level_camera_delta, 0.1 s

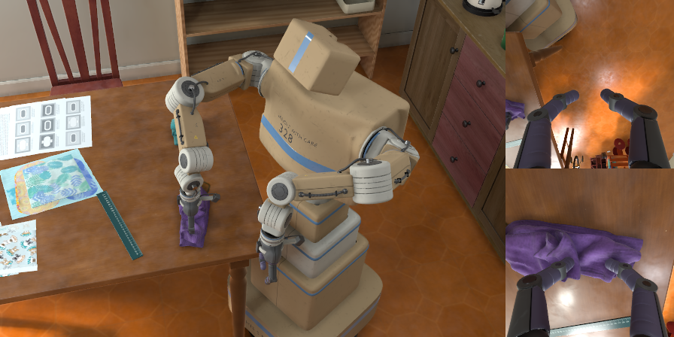R -176 1454 1180, -3 99 13, 4 13 -99, 44, tips 0 -31 146, 0 30 147. L 47 1330 903, -8 100 -3, 25 -1 -97, 30, tips 0 24 146, 0 -23 147. Base. Camera 2265, 1 72 70, 100 -1 0

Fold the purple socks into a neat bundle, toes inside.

R501499490499500499499t500500500i500499500 L500500500500500500501t500501500i500500500 B500500500
